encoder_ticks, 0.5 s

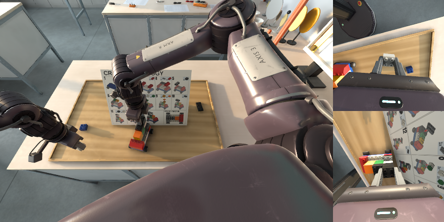R joints 101 19 -114 99 -68 7 117, 449 -52 142, 0 0 -100, 79 -61 0, 31. L joints 107 47 -127 109 -63 3 105, 445 230 127, 1 -1 -100, 69 72 0, 31. Torso joints 884. Base. Head -25 57. Camera 117 -29 682, 50 -23 -84, -42 -91 0
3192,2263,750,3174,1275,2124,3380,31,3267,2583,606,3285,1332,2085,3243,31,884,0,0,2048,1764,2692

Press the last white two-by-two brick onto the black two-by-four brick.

3192,2263,752,3176,1273,2123,3382,42,3269,2585,607,3289,1330,2085,3244,19,883,0,0,2048,1764,2692
